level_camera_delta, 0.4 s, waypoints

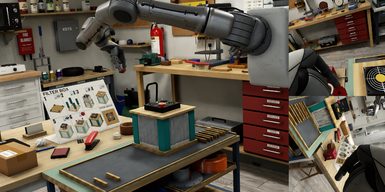R 504 275 2175, -39 82 41, -77 -5 -64, 25, tips 14 22 134, 16 80 135, 7 47 80, -11 43 71. L -118 224 1687, 25 96 -9, -40 1 -92, 11, tips 15 -32 134, 16 -69 135, 7 -49 67, -11 -47 60. Base. Camera 617, -1 21 98, 100 7 0

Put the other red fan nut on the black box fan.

R500500500500500500501t500500500i500500500m500500500r500500499 L560443532500500500489t500485496i502512496m500501501r500500500 B500500500
